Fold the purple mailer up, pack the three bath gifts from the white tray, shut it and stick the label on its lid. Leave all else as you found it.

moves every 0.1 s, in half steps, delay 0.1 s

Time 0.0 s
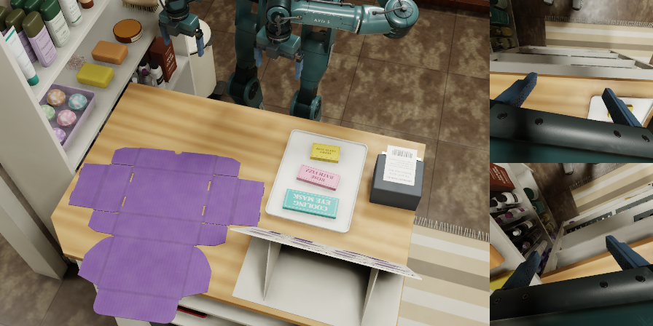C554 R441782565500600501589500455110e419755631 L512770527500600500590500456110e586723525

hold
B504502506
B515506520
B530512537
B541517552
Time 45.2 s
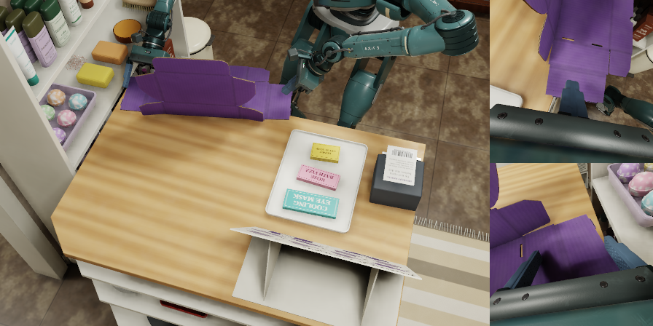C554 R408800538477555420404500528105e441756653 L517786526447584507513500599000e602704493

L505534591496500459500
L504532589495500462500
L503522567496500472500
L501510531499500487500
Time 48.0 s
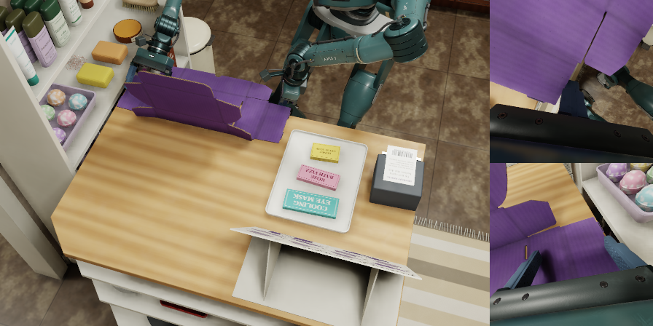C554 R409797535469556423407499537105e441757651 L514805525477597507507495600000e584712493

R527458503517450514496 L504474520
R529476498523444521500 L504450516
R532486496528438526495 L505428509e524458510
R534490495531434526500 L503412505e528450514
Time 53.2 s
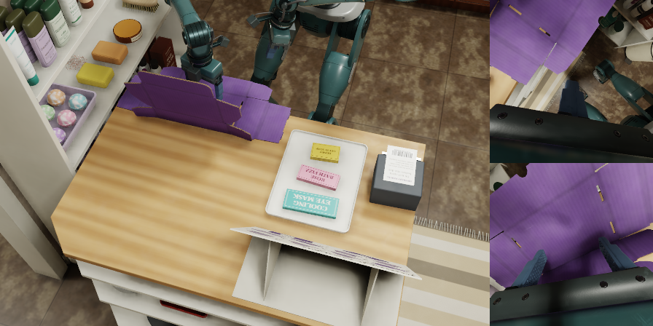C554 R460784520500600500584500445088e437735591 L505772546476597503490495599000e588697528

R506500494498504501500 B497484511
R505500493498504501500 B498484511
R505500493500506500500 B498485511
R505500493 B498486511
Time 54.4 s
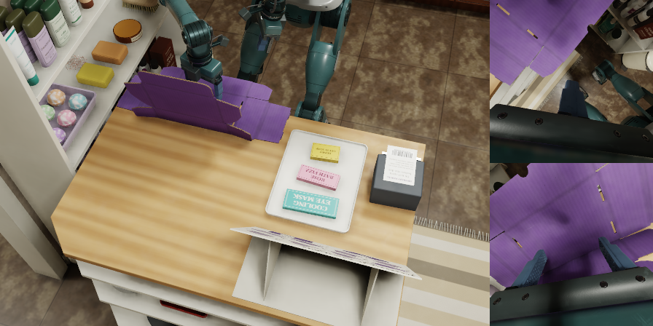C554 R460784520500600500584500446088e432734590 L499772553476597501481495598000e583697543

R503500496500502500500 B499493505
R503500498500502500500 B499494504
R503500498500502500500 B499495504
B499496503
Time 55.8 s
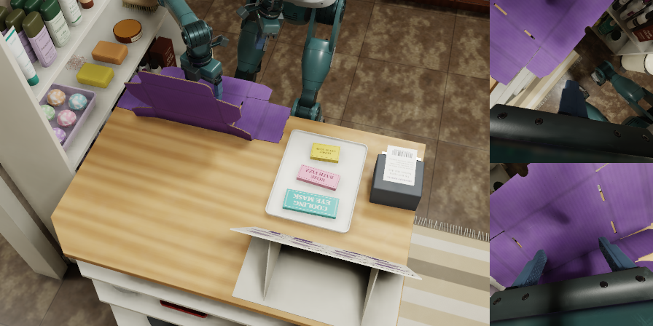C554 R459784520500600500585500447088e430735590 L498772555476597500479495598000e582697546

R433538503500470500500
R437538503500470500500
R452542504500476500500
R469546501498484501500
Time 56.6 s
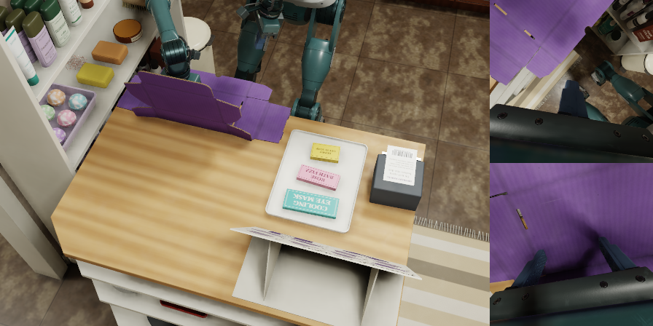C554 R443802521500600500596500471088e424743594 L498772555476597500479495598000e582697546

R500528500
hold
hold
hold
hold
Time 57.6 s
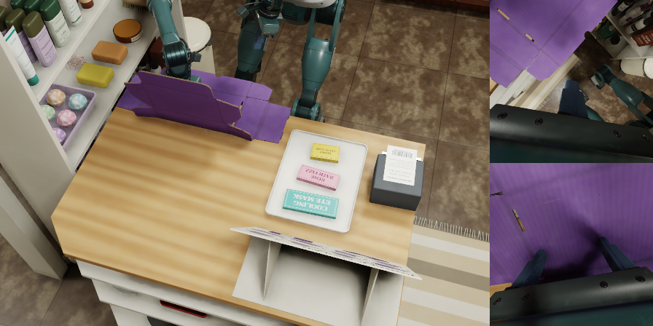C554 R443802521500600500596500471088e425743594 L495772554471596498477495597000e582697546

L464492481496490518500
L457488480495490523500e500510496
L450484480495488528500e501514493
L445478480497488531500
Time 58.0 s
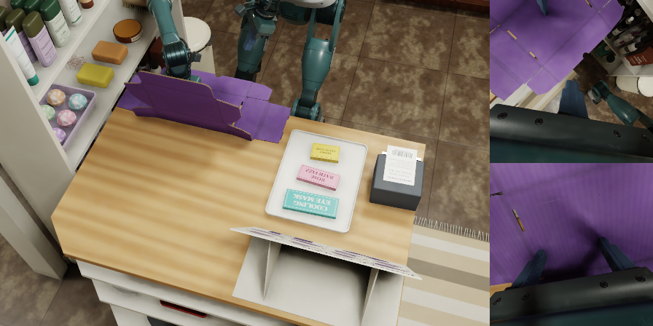C554 R443802521500600500596500471088e425743594 L486769550456589491470495595000e582699545

L441472480499488535500
L438466484500490537500
L437460489502492540500
L436454496504496544500e502514495
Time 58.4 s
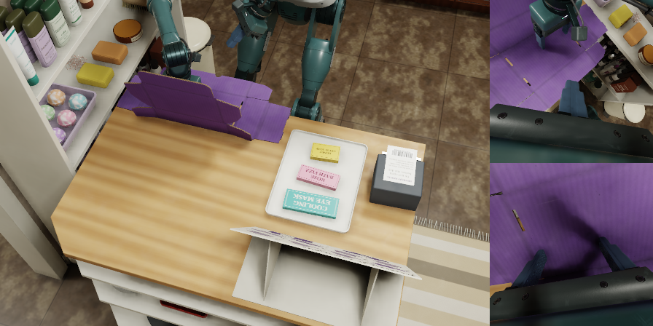C554 R443802521500600500596500471088e425743594 L474761548434574487466486593000e581701543

L438448504509500545500e502514495
L442442514512504546500e501516493
L447440525516510546500e501518493
L455440539518516545500e501520493
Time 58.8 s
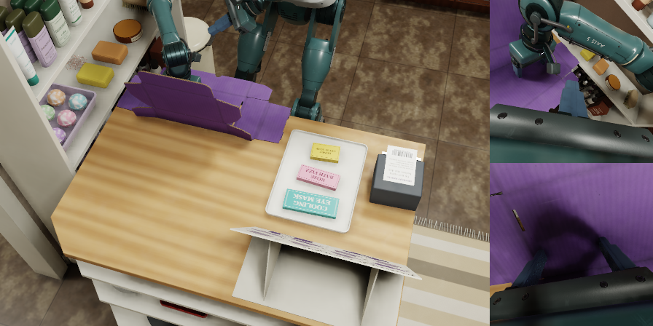C554 R443802521500600500596500471088e425743594 L461749551413549494476468592000e581704542

L465442549520522539500e502522492
L476448559521530534500e500524491
L487456567520536528500e500524491
L500468573516540521500e498524492
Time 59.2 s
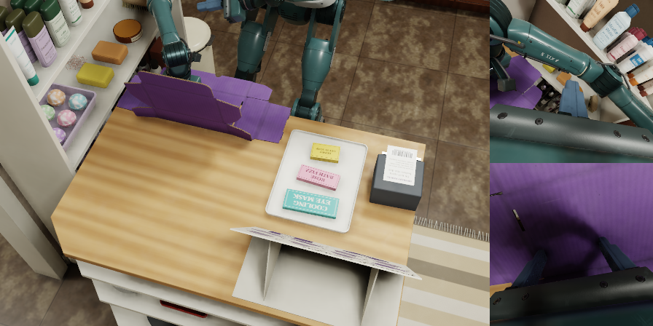C554 R443802521500600500596500471088e425743594 L456737564405524519506452588000e580708541

L511482578512542514500e498524492
L524498585508548507500e496526493
L532514578502548499500e492526493
L535530567494544494500e492524493
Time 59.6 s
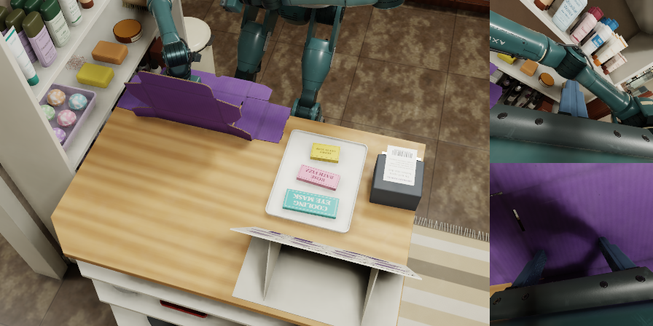C554 R443802521500600500596500471088e425743594 L461736582415517550536448578000e580714539

L540544560486542492500e492524493
L544556551480540488500e490528494
L544566538474538487500e490526494
L541572525471532484500e488524495
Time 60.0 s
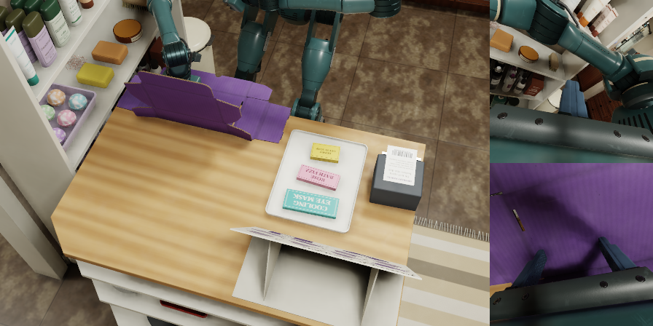C554 R443802521500600500596500471088e425743594 L471747594435532569554455571000e578719538

L538578511468528483500e488524495
L536580498463524484500e491524496
L532580484461518483500e487526498
L528580473460514481500e489526497
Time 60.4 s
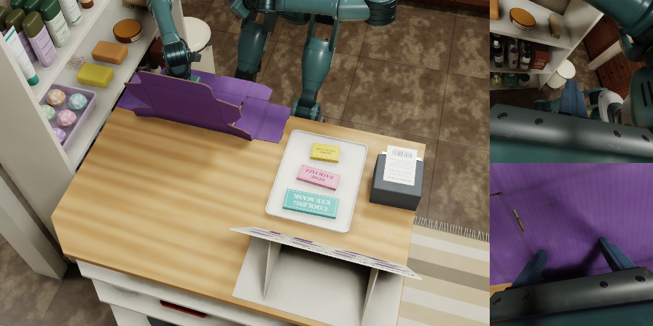C554 R443802521500600500596500471088e425743594 L479764594453557567562467571000e576725537

L523576462458510482500e489524497
L517570452457504485500e490520499
L512564443457498485500e488518500
L508556436458494487500e490522499
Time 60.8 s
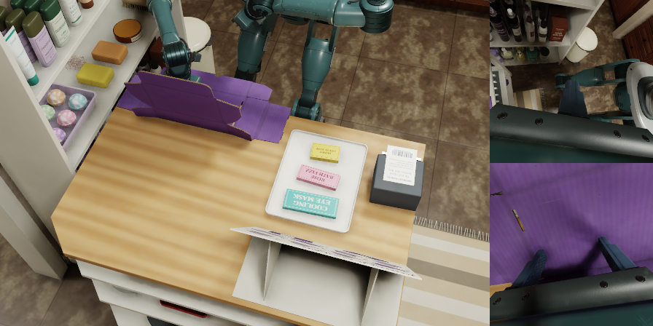C554 R443802521500600500596500471088e425743594 L483779585464581547561483577000e574730536

L503546432459492488500e492520498
Re499510503 L501540431461488492500e493518499
Re499512503 L498532430462486494500e493520499
L498522430463484495500e496520500
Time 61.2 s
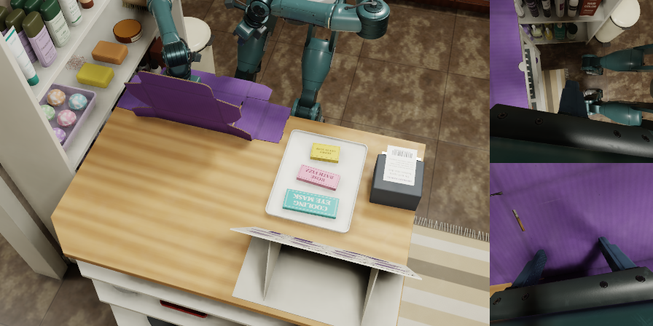C554 R443802521500600500596500471088e425743594 L484787571467593519554502584000e573734536

L496516431464482497500e496520500
L494510435468482500500e496516500
L495506441471484502500e498514501
L494502444473484501500e496512500
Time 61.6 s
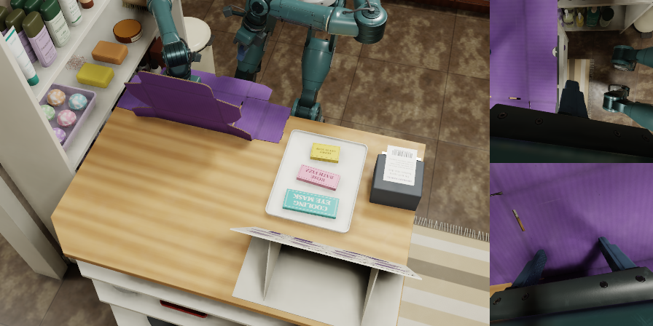C554 R443802521500600500596500471088e425742594 L483790557467594491543523587000e572738536

L495498450476484502500e494512501
L495496455479484503500e494512501
L498494460484486504500e497508502
L498496467486488503500e498510501
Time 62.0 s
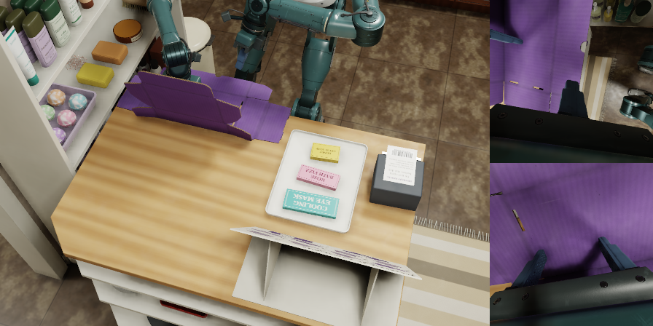C554 R443802521500600500596500471088e425743594 L483788548467590473532538587000e571741537

L499496473488490502500e498508501
L498496480490492503500e498506501
L498498485494494501500
L499500489
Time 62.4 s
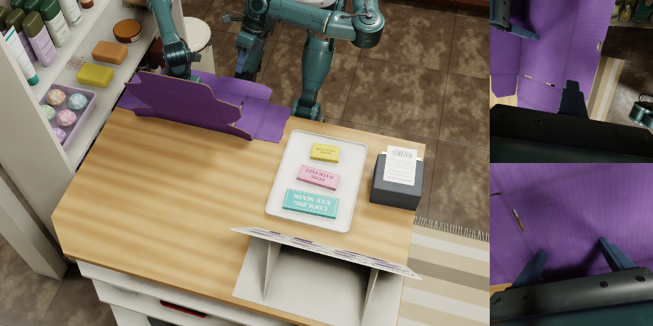C554 R443802521500600500596500471088e425743594 L483787544467587464526545585000e571742537

L499502494498498501500
L498502497
hold
hold
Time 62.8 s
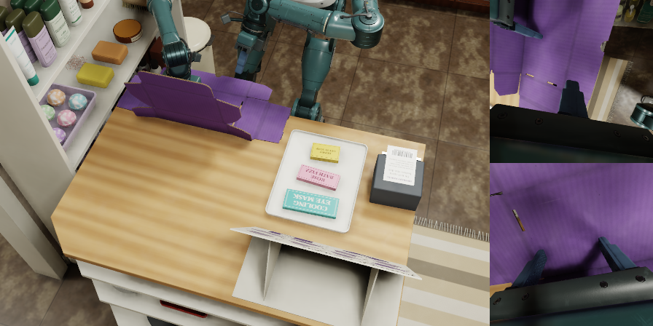C554 R443802521500600500596500471088e425743594 L483787543467587463525546585000e571742537

hold
hold
L498504497
L497504495
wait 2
L499504498
L499504498502500499515
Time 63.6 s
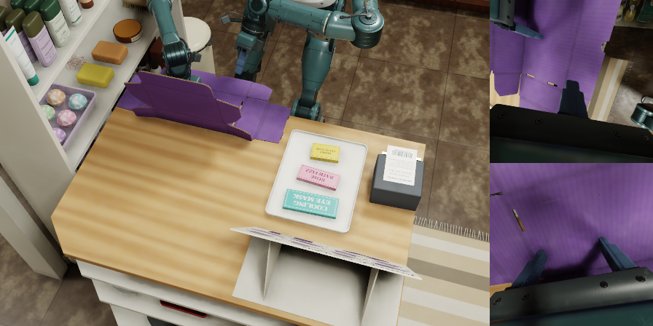C554 R443802521500600500596500471088e425743594 L483787543467587463525546585000e570742537

R500530500 L501512497
R500534500 L502520499500502500530
R500536500 L502524499
R500538500 L502524499502500499527
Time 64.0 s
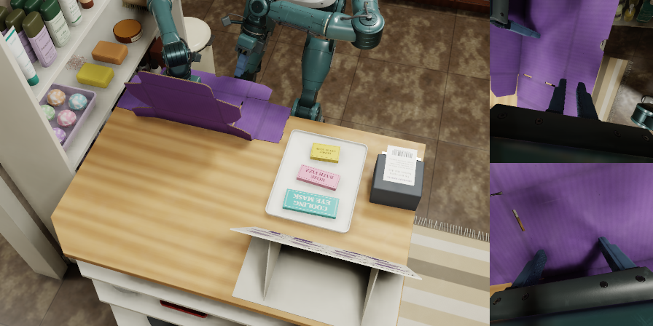C554 R443802521500600499596500471088e425743594 L483790543467587463526546585027e571744537

R500540500 L503524498502500499500
L503524498502500499524
L502524499
L499526498500500500515
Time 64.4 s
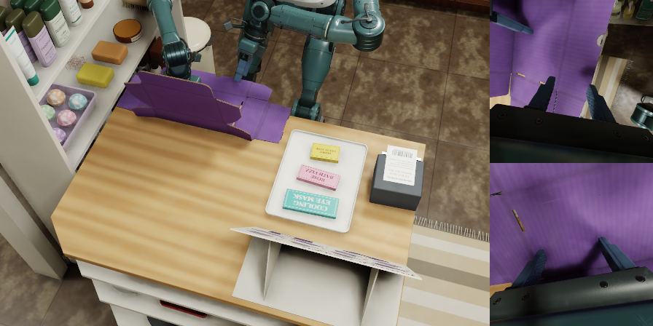C554 R443802521500600499596500471088e425743594 L484795544467587464526545585060e572746537

L501528497500502500500
L500530496
L499534494
L496536493
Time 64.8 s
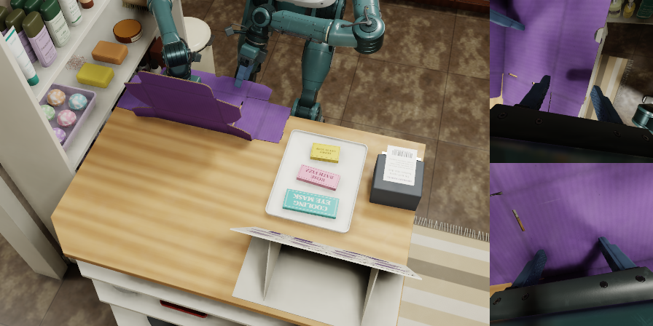C554 R443802521500600500596500471088e425743594 L484801544467587464527545585069e573749538

L493528483
L492514477502500499494
L495490482
L498468492501500502485
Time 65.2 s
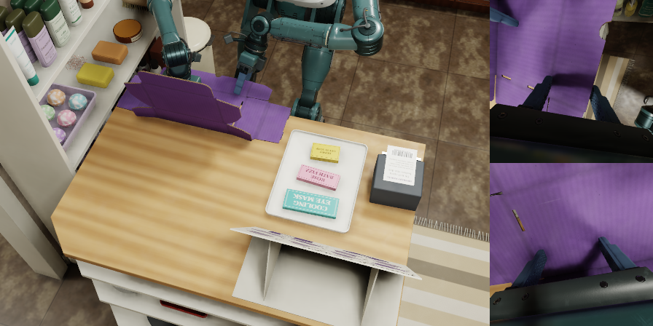C554 R443802521500600500596500471088e425743594 L484803541467587464527545585063e573750538

L497458495
L495454487502502503485
L490454478507504505500
L486458471513504507500
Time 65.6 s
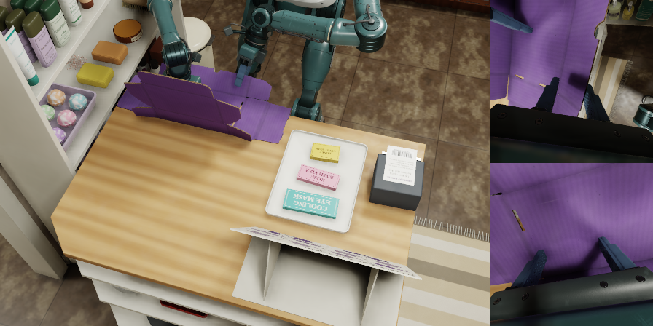C554 R443802521500600499596500471088e425743594 L483794540465588467527543586041e574746537

L482462467521502504500
L477468462526502502500
L471476456521504504500
L467486449512504509500
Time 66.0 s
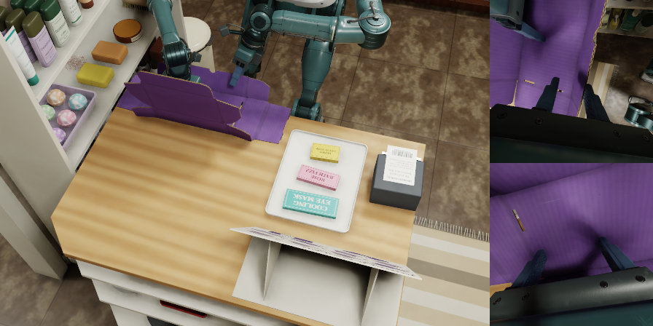C554 R443802521500600499596500471088e425743594 L479787533462591482529530591041e574743537

L469500444506504510500
L471510443501502511500
L476520449
L481526458497500504500
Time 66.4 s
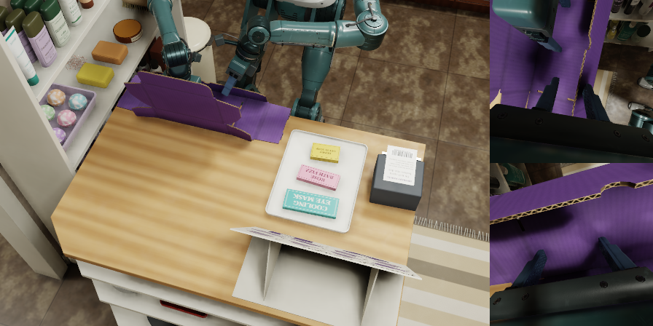C554 R443802521500600499596500471088e425743594 L475788523457589485529529591041e572745537

L487528468
L491530480
L493534483
L493538483
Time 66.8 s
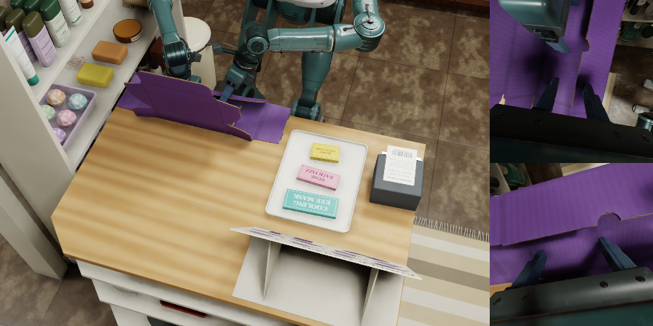C554 R443802521499600499596500471088e425743594 L473791520455588485529530591041e571746538

L494538485
hold
hold
hold
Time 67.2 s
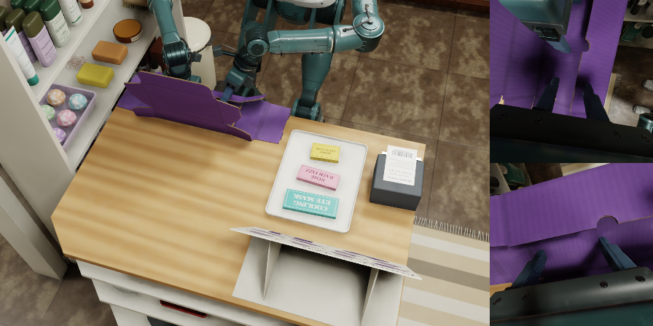C554 R443802521499600499596500471088e425743594 L473792519455588485529530591041e571747538

L495530491
hold
hold
hold
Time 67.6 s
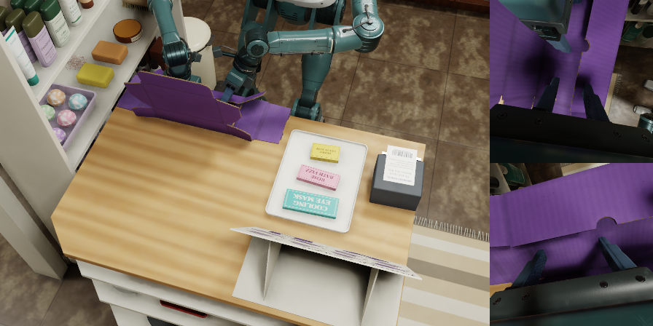C554 R443802521499600499596500471088e425743594 L473792519455588485529530591040e571747538

hold
L500502504
L504480520
L510468535501498497500
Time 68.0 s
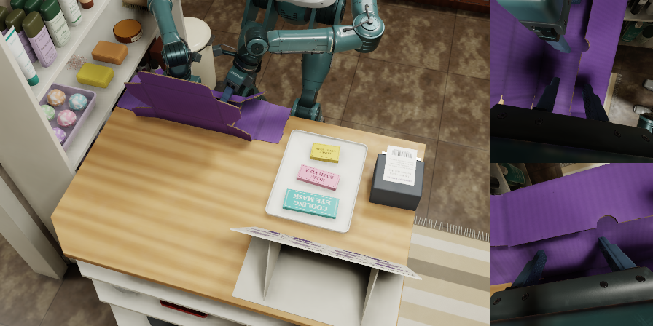C554 R443802521500600499596500471088e425743594 L474790521456588484529530591040e572746537

L517464543502498495500
L521458541502498492500
L526456543505498493500
L547476552519500501500e549490502
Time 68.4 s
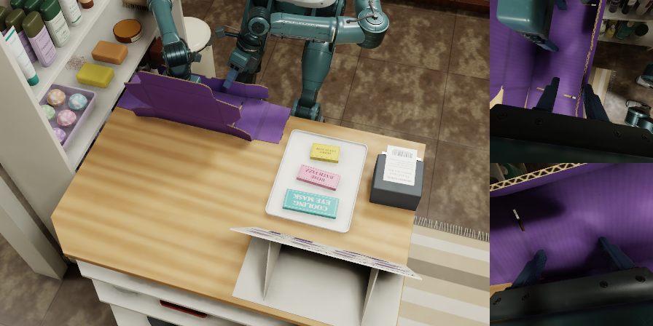C554 R443802521500600499596500471088e425743594 L478780531460590485528528592040e574741537

L569504562538502511500e589518512
L581516567547504515500e611532523
L576516563543506515500
L546510538528504510500
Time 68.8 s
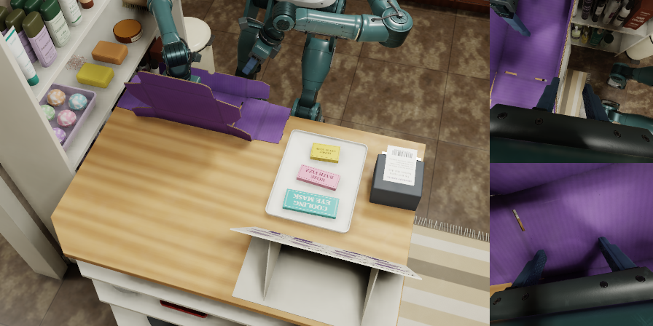C554 R443802521500600499596500471088e425743594 L494781545451586511529504596040e595745541

L517506514
hold
hold
hold
hold
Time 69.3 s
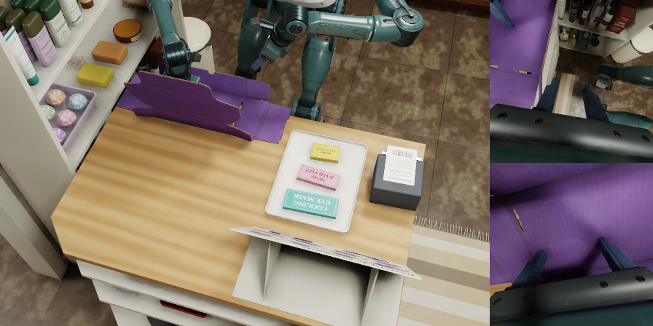C554 R443802521500600499596500471088e425743594 L496781547450585516530500595040e598746542

L497506495
hold
hold
L498504497
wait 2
L505530497
L513558499
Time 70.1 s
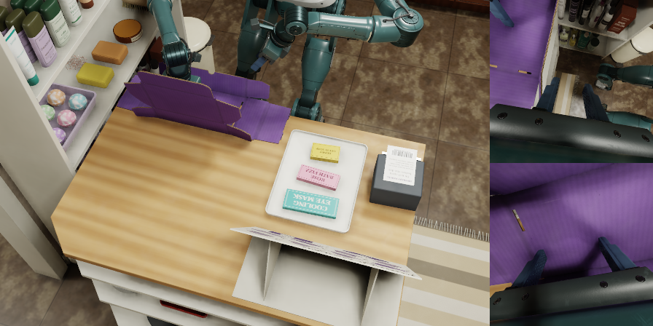C554 R443802521500600499596500471088e425743594 L496782547450585516530500595040e598747543

L518570499
L516564496501500502508
L518540470
L514516442500500500516
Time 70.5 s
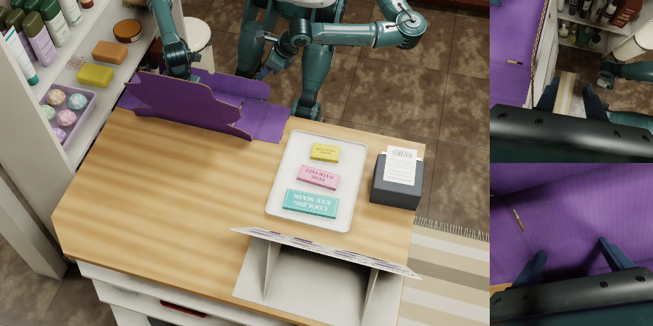C554 R443802521500600499596500471088e425743594 L501795547449585516530500595048e603752546

L495504429
L474502432501500497511
L451502449
L437502464500498500496
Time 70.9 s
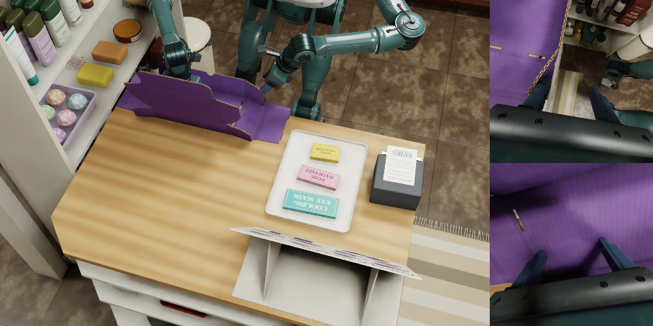C554 R443802521500600499596500471088e425743594 L498796534450585517530499595067e596752543

L430504484
L432504501500500500480
L449502508
L471502505500500500477
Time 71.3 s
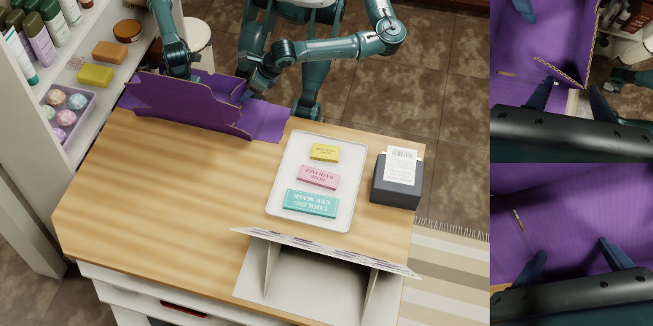C554 R443802521500600499596500471088e425743594 L484796532450585517530499595050e583753540

L482504501
L487506501500500500476
L488504500
L488504500
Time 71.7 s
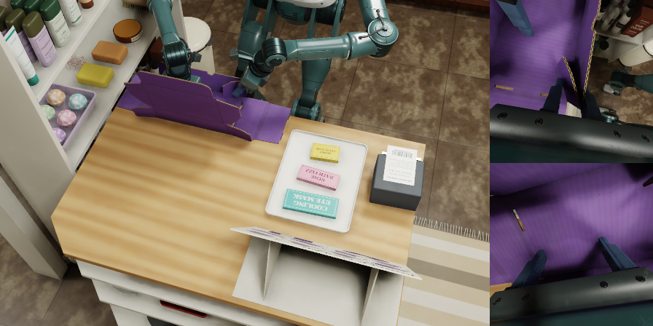C554 R443802521500600499596500471088e425743594 L481796533450585516530500595019e581753540

hold
hold
hold
L529504486500500500505
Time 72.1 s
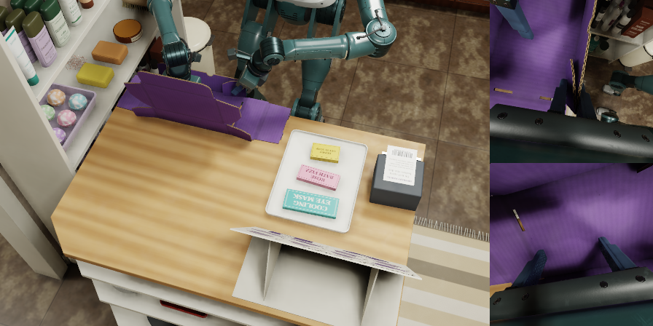C554 R443802521500600499596500471088e425743594 L480796533450585516530500595015e580753540

L559504474501500502509
L571502458504496503500e563490511
L562498447502494503503
R499540503502498499503 L549494427502490508500
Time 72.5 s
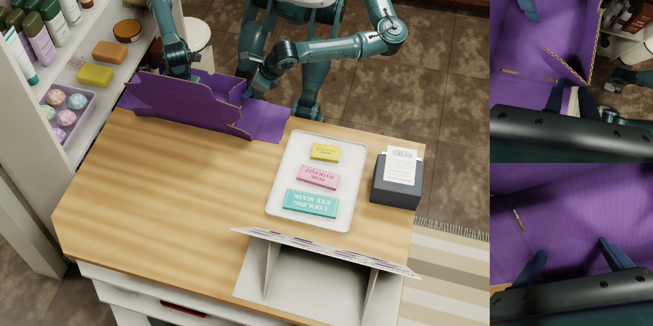C554 R443802521500600499596500471088e425743594 L492795528448584515528500596027e592752542

R499540503502498499503 L537492411504484511500
R499540503502498499503 L529492399504480511500
R501540502502498499503 L520494395502476512506
R501540502502498499503 L508498390501472513500
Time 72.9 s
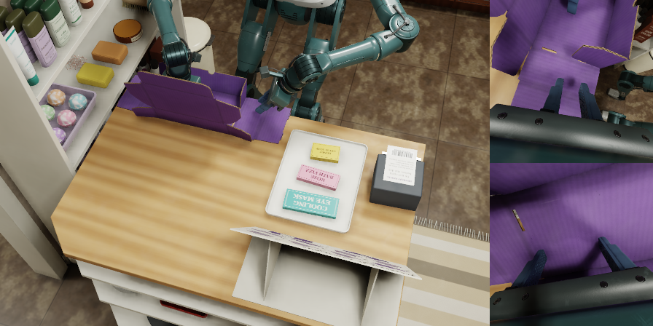C554 R443802521500600499596500471088e425743594 L500793509440579510516500599031e596752543

R499540503502498499503 L498502389501466513504
L488506388501462513500
L480508390500460512503
L464508406499470514500
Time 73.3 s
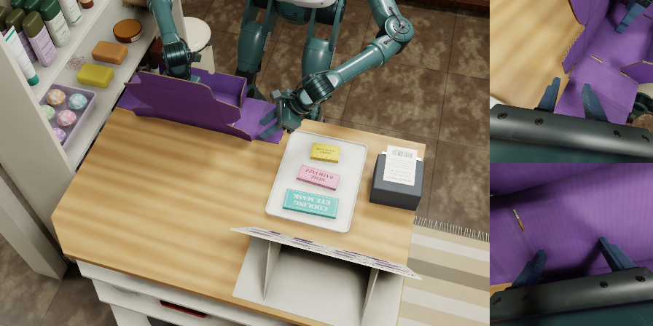C554 R443802521500600499596500471088e425743594 L500793486431572494491500600040e588754541

L449506428498484517500
L429508462497506520500
L419504494496524521511
L453504531498528513500
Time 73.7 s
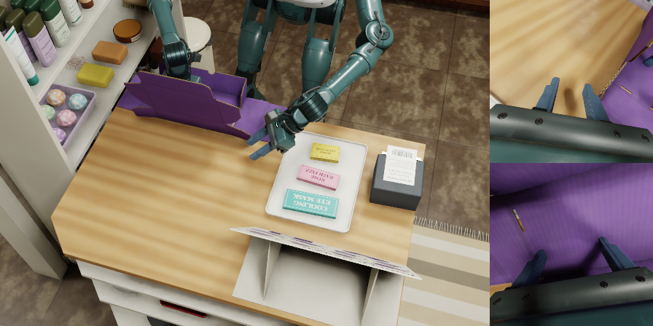C554 R443802521500600499596500471088e425743594 L488793474422562490487499599045e571756540

L495504553498526505513
L510506563499522507500
L496504564502520512508
L476504559503512519500
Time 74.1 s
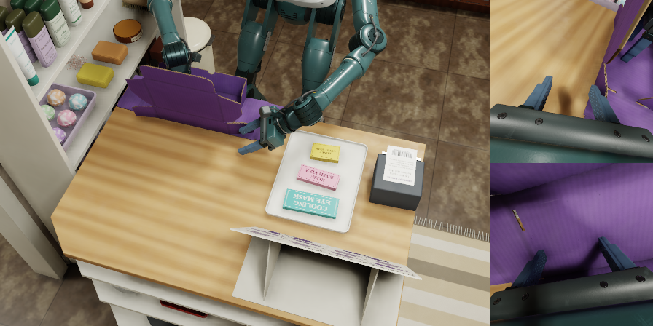C554 R443802521500600499596500471088e425743594 L486793486418556504505500600066e578761542

L459500550503506526495
L441504546504504528500
L439504529504502528481
L451504515503500521500
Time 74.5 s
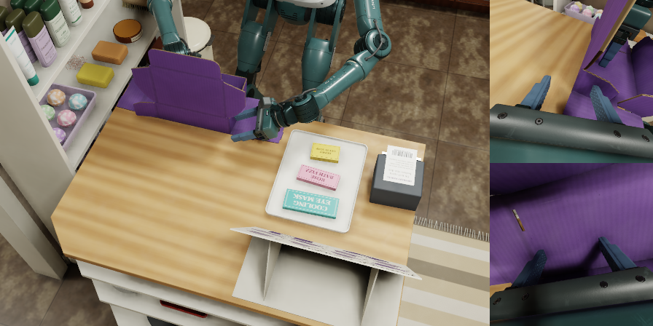C554 R443802521500600500596500471088e425743594 L478793496409540509509500600068e577769546

L466504505502500512466
L478504498501500506500
L481504499500500504462
L483506498500500504500
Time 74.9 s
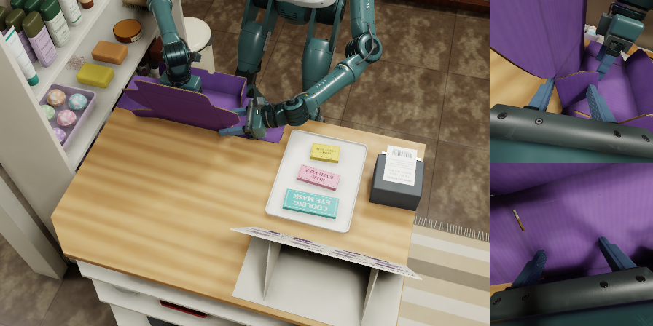C554 R443802521500600500596500471088e425743594 L471793497406532509509500600045e573772547

L484506500502500503500
L488506500
hold
hold
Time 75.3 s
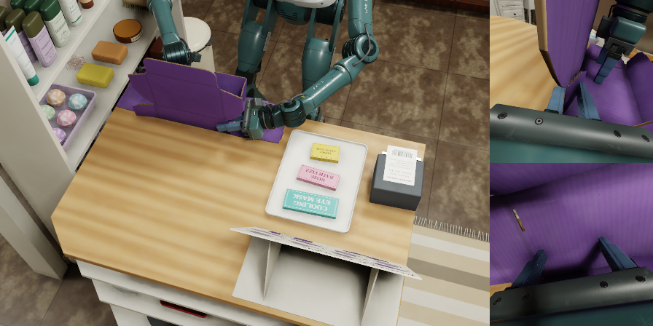C554 R443802521500600500596500471088e425743594 L469793498405529509509499600021e572773548

L527506487498500485500
L557506480498500471505
L577506473497498465500
L576506481498498464495
